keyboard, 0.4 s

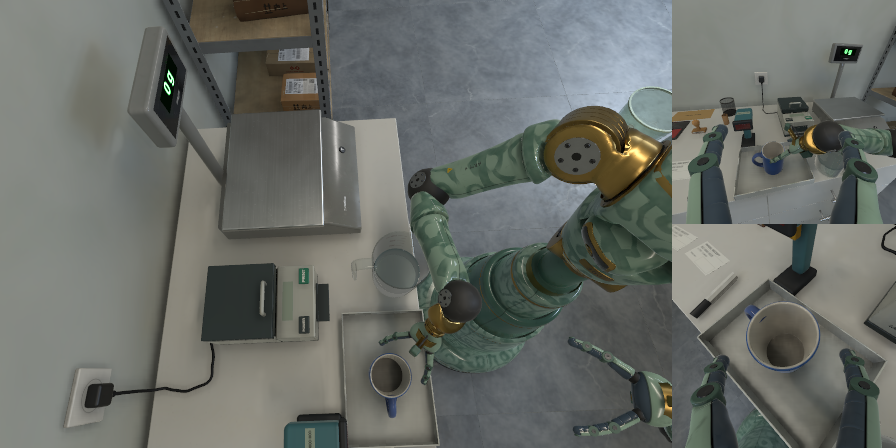R 98 720 15, -46 73 -50, -74 0 68, 83, tips 0 -50 96, 0 49 97. L 274 485 -18, -97 18 18, 19 2 98, 83, tips 0 50 96, 0 -49 97. Camera 1693, -4 93 37, 100 4 0

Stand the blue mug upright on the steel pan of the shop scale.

R> a16 f31 s21 L> d1
